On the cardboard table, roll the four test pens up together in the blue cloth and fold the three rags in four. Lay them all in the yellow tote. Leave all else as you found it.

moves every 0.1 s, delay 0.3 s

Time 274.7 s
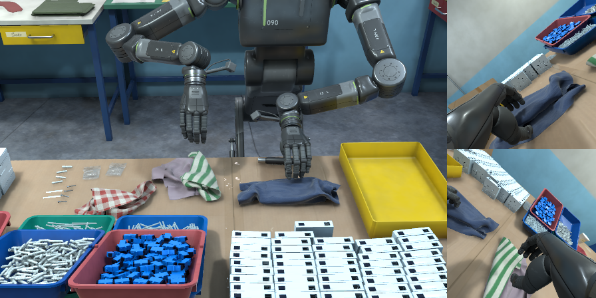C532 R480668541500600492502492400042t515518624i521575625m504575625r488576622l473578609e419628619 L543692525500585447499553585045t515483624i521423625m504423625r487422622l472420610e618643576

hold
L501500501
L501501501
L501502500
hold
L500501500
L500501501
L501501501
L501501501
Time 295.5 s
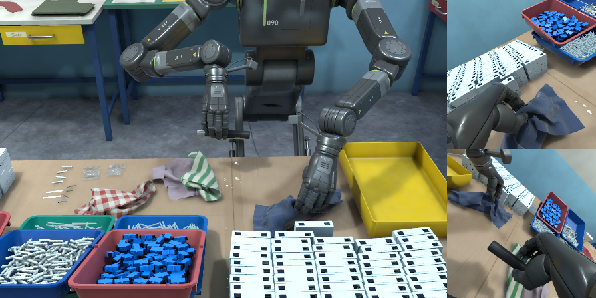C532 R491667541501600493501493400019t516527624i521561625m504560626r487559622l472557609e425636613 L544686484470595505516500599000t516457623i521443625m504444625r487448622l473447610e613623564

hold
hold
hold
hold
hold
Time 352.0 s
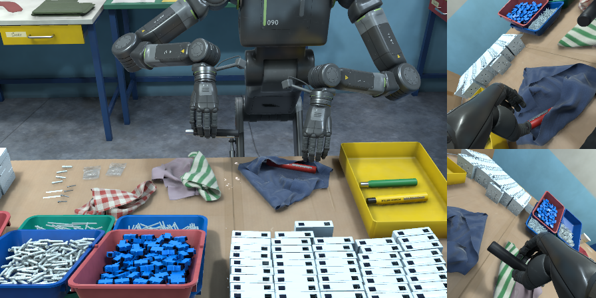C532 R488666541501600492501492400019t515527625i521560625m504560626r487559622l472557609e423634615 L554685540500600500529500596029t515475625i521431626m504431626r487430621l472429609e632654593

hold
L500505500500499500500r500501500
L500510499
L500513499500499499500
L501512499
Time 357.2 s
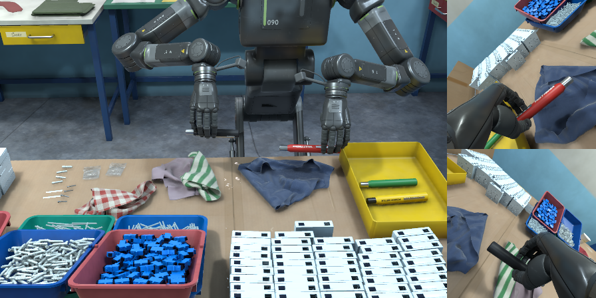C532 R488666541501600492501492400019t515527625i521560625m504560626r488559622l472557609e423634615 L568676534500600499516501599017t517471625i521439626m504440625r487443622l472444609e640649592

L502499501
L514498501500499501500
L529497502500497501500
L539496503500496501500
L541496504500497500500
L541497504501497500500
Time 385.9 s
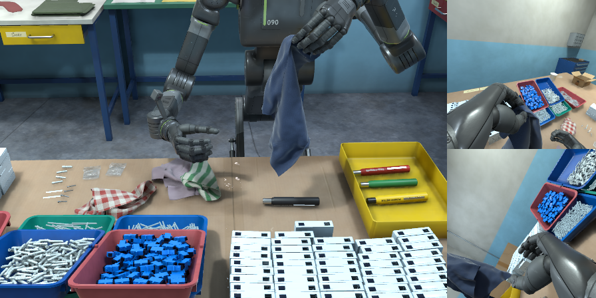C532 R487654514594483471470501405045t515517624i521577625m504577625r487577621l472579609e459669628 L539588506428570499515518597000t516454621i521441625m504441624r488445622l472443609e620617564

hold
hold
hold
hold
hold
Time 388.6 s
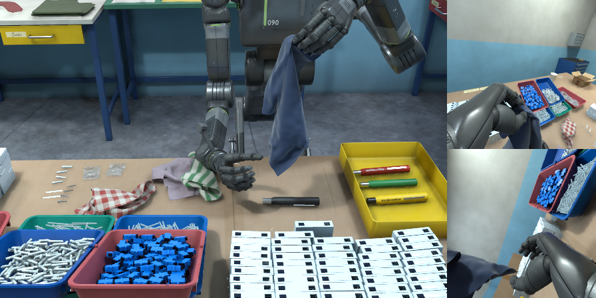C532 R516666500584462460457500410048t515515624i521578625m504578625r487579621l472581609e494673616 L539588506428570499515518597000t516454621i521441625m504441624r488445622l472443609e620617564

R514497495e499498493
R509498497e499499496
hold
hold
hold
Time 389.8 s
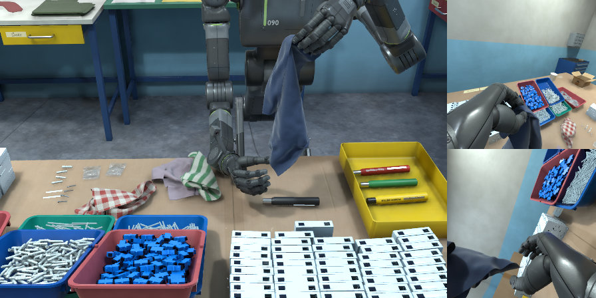C532 R523667497584462460457500410048t515515624i521578625m504578625r487579621l472581609e493673613 L539588506428570499515518597000t516454621i521441625m504441624r488445622l472443609e620617564

hold
R504498500t500501500m500499500r500496500l500496500
R508497499t500506500i500498500e501499497
R511496498t500503500m500498500r500499500l500499500e500498496
R510496498t500502500i500499500m500499500r500499500l500499500e500498496
R510496498t501507499i500496500m500497500e501499496
R509496498t500501500i500500501m499500500
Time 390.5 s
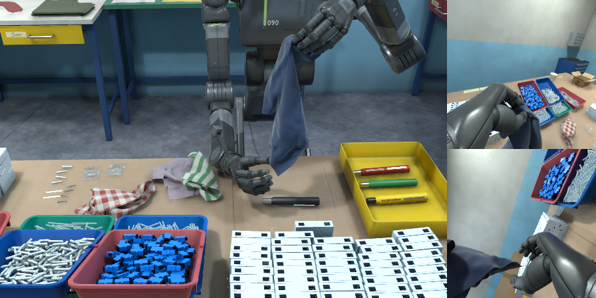C532 R526666496584462460457500410044t515519624i521577625m504577625r487576621l472577609e493672613 L539588506428570499515518597000t516454621i521441625m504441624r488445622l472443609e620617564

R506497499t500505499i500497500m500499500
Rt500497500i500499500m500499500
hold
Ri500501500
hold
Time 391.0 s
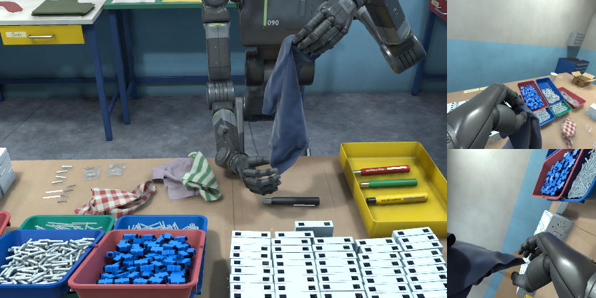C532 R529665495584462460457500410037t515523624i521574625m504575625r487575621l472577609e494672611 L539588506428570499515518597000t516454621i521441625m504441624r488445622l472443609e620617564

Rt500504500i500495500m500496500r500495500l500496500
Ri500495500
Ri500495500m500496500l501495500
Rt500503500i500495500m500496500r500496500l501495500
Rt500503500i500495500m500496500r500496500l500495500
Ri500495500m500496500r500496500l500495500
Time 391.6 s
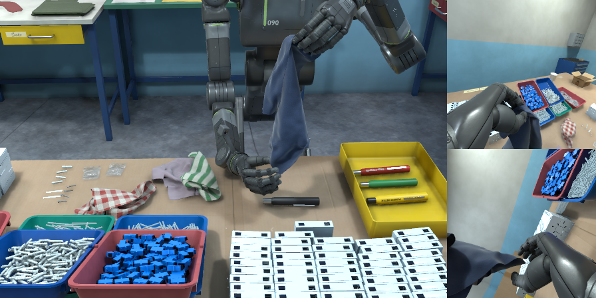C532 R529665495584462460457500410032t515523624i521569625m504571625r487571621l472573609e494672611 L539588506428570499515518597000t516454621i521441625m504441624r488445622l472443609e620617564

Rt500503500i500495500m500496500r500496500l500495500
Rt499503500i500495500m500496500r500496500l500494500
Rt499503500i500495500m500496500r500496500l500494500
Rt500503500i500495500m500496500r500496500l500494500
Rt500504500i500494500m500496500r500496500l500494500
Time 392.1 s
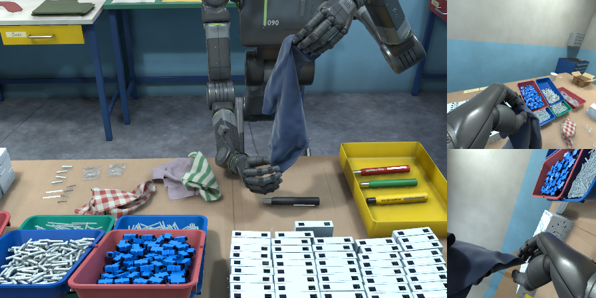C532 R529665495584462460457500410021t515527624i521562626m504565625r487564621l472564609e494672611 L539588506428570499515518597000t516454621i521441625m504441624r488445622l472443609e620617564

Rt500504500i500494500m500496500r500496500l500494500
Rt500504500i500494499m500496500r500496500l500494500
Rt500504500m500495500r500496500
Rt500504500i500497500m500495500r500496500
Rt500504500m500495500r500495500
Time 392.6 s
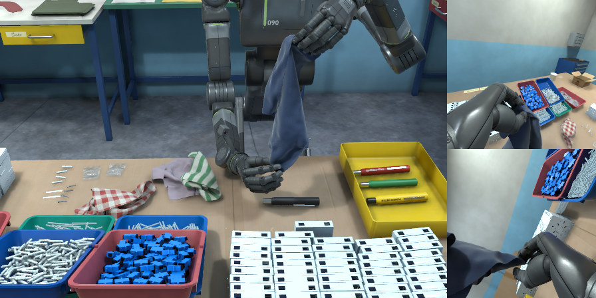C532 R529665495584462460457500410010t515532624i521554626m504559625r487559621l472556610e494672611 L539588506428570499515518597000t516454621i521441625m504441624r488445622l472443609e620617564

Rt500504500m500495500r500495500
Rt500504500i500496499m500495500r500495500l500496500
Rt500505500m500495500r500495500
Rt500506500m500495500r500496500
Rt500505499i499498499m500498499
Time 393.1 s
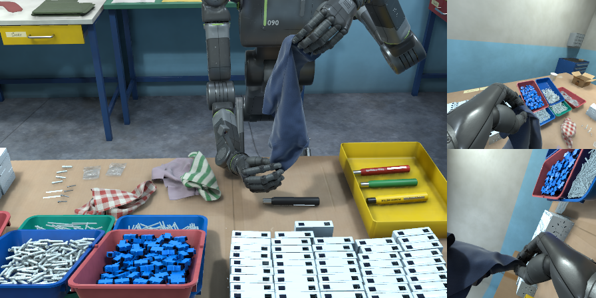C532 R529665495584462460457500410000t515537625i521551626m504551626r487551622l472552610e494672611 L539588506428570499515518597000t516454621i521441625m504441624r488445622l472443609e620617564

Rt501511497i499494498m500497498
Rt502517494i499490496m500495497
Rt503522492i499489495m501493497
hold
Rm501494497
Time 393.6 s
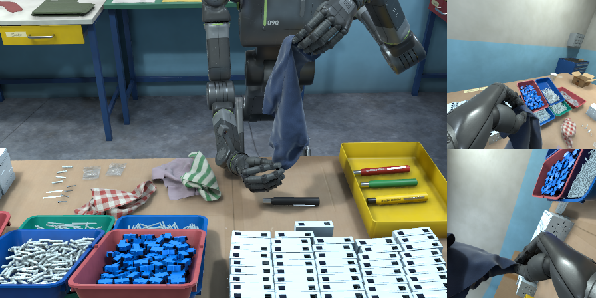C532 R529665495584462460457500410000t514537625i521548625m504549626r487547622l472549610e494672611 L539588506428570499515518597000t516454621i521441625m504441624r488445622l472443609e620617564

hold
hold
hold
hold
hold
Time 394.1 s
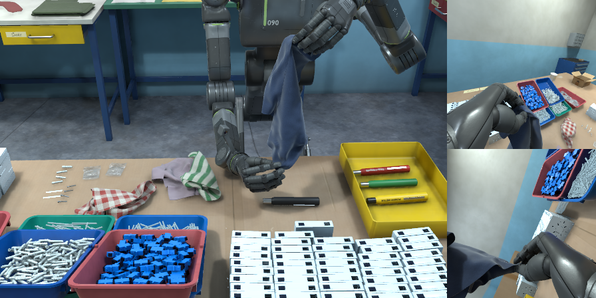C532 R529665495584462460457500410000t514539625i523548625m504549626r487547622l472549610e494672611 L539588506428570499515518597000t516454621i521441625m504441624r488445622l472443609e620617564

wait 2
R490484502501497507500 L513508501501499504500
R481469503502494514500 L527518502503498508500
R475459503503493518500 L536525502504496510500
R477460504503494518500 L535524502503496511500
R477460504502494518500 L535524502503496511500e525529526
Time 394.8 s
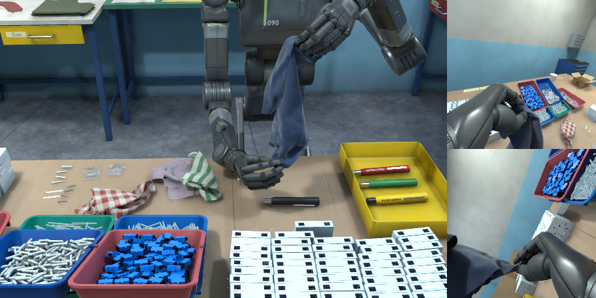C532 R526660495588471463461497408000t514539625i523548625m504549626r487547621l472549610e483672612 L544592506425566499513516598000t516454621i521441625m504441624r488445622l472443609e624622566

R478461504502493518500 L534524502503497510500
R477461503503493518500 L534523502503497510500
R478462503503494518500 L534524502503497510500
R484465504503494516500 L530522503503497510500
R491468505502494515500 L525520503503497510500
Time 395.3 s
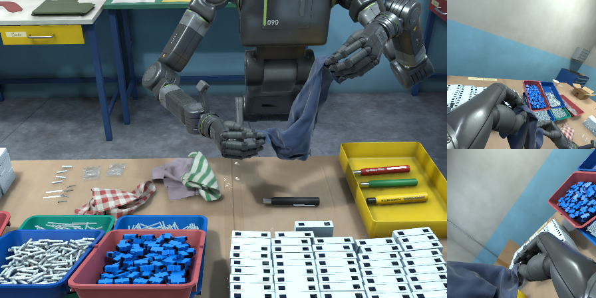C532 R515641497596502473473492404000t514540625i523548625m504549626r487547621l472549610e438646602 L561604507414551497504512599000t516454621i521441625m504441624r488445622l472443609e636638579

R500471505501495513500 L519519503502496509500
R510472505499495512500 L514519504500496509500
R517471505499495511500 L512519505500496510500
R520471505499495511500 L511519505500496511500
R521470506498495511500 L511520505500496511500
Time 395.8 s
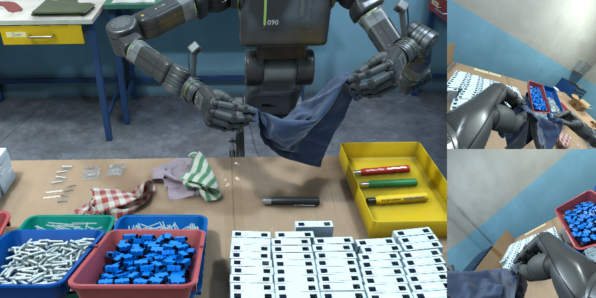C532 R513625500594528483485489402000t514540625i523548625m504549626r487547621l472549610e424608594 L573615508406534492495508600000t516454621i521441625m504441624r488445622l472443609e640649592

R523469506498495512500 L510521505500496511500m500501499
R525466507498494512500 L511522505499495512500
R526463506498494513500 L511524506500495513500
R525465507498494513500 L512524506500495513500m500501500
R526463507498494514500 L512524506500495513500
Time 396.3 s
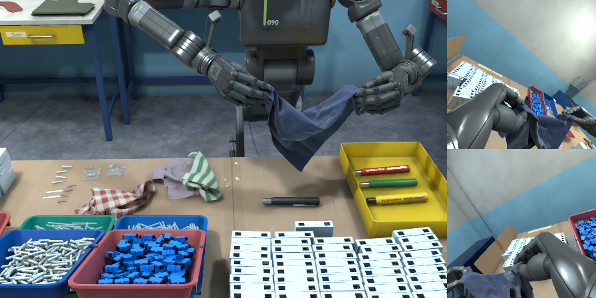C532 R523611502589544490496485401000t514540625i523548625m504549626r487547621l472549610e430577587 L578625509402517486487507599000t516454621i521441625m504441624r488445622l472443609e638659605

R526464507498494513500 L512524506500495513500
R527463507498494513500e526466501 L511525506500495513500
R526465507498494513500e522477500 L511524505499495513500
R519473506498496510500e515486499 L508518504500496510500
R509486503e507494499 L503508503
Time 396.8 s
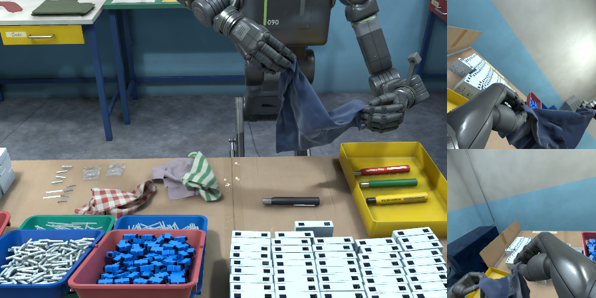C532 R536595505577563497510483402000t514540625i523548625m504549626r487547621l472549610e443553586 L584637511403494477477502597000t516454621i521441625m504441624r488445622l472443609e631668619

Re502499499
hold
R499499501
hold
hold
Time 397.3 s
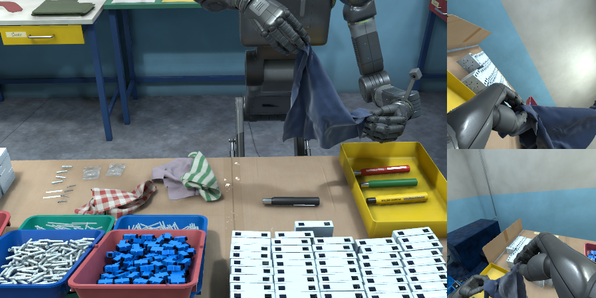C532 R540588506572570499515483403000t514540625i523548625m504549626r487547621l472549610e448549586 L586641512405486474474499596000t516454621i521441625m504441624r488445622l472443609e626671623

hold
L499499500
R500499501
hold
hold
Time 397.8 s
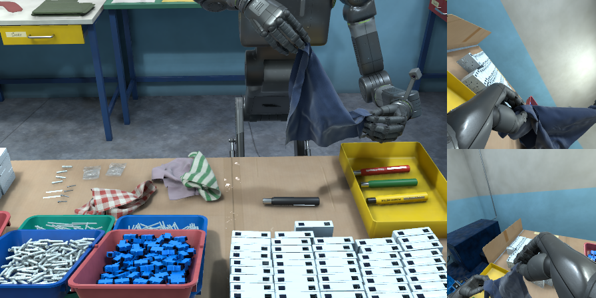C532 R540588506572570499515483403000t514540625i523548625m504549626r487547621l472549610e447549586 L586641512404486474474499596000t516454621i521441625m504441624r488445622l472443609e626671623

hold
Lt500501500i500502499m500496501r499494500l500495501
Lt500517502i500491500m500488501r499487500l500486501
Lt500528503i500483500m500483501r500483500l500481500
Lt500526503i500483501r501488500l500488500
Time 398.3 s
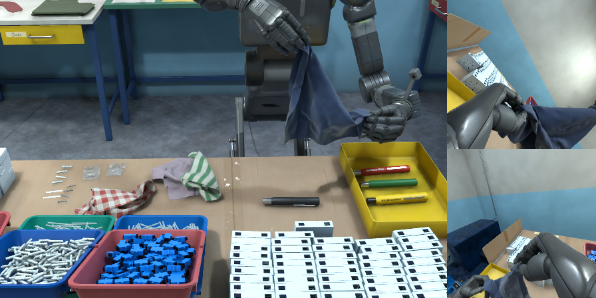C532 R540588506572570499515483403000t514540625i523548625m504549626r487547621l472549610e447549586 L586641512404486474474499596000t515455621i521441625m504439624r487442622l472440610e626671623

Lr500490500l501491499
hold
Lm500499500
hold
hold
